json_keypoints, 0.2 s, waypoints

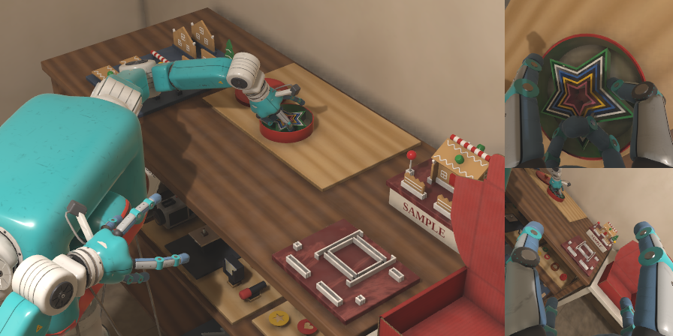R 310 -175 323, 32 91 -28, 94 -34 -5, 126, tips 0 -73 123, 72 0 123, 0 72 123, -72 0 123. L 287 639 36, 32 39 -86, 80 -60 2, 61, tips 0 36 124, 73 0 123, 0 -38 123, 17 0 79. Camera 813 -1088 1204, -27 76 -59, 95 31 -3
{"right": {"points": [271.7, -283.5, 356.8, 241.2, -149.7, 326.7, 378.3, -199.7, 320.0], "thumb": [0.0, -72.6, 123.2], "index": [72.4, 0.0, 123.3], "middle": [0.0, 72.4, 123.3], "ring": [-72.4, 0.0, 123.3]}, "left": {"points": [248.6, 591.7, 139.2, 319.0, 614.2, 36.4, 254.6, 663.1, 34.9], "thumb": [0.0, 36.4, 124.0], "index": [72.8, 0.0, 123.1], "middle": [0.0, -37.8, 123.4], "ring": [17.1, 0.0, 78.8]}}

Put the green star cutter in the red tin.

{"right": {"points": [271.9, -283.5, 356.8, 241.3, -149.8, 326.7, 378.4, -199.7, 319.9]}, "left": {"points": [248.7, 591.7, 139.2, 319.4, 614.0, 36.5, 254.5, 663.3, 34.9], "thumb": [0.0, 47.4, 124.0], "middle": [0.0, -41.8, 123.4], "ring": [17.1, 0.0, 79.2]}}
